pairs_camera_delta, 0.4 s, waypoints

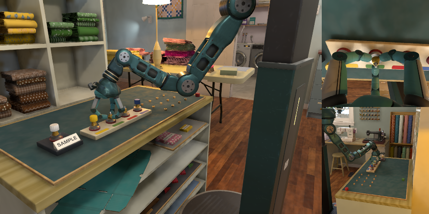R -200 45 882, 1 95 31, 88 -16 45, 22, tips 0 -19 136, 17 10 136, -17 10 136. Base. Camera 1145, -1 -95 -32

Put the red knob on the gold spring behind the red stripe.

position x=+0 y=-18 z=-5 grip=+10 thumb thumb_x=+0 thumb_y=-6 thumb_z=+0 index index_x=+3 index_y=+2 index_z=+0 middle middle_x=-3 middle_y=+2 middle_z=+0 | base forward=+0 left=+0 turn_left=+0.0
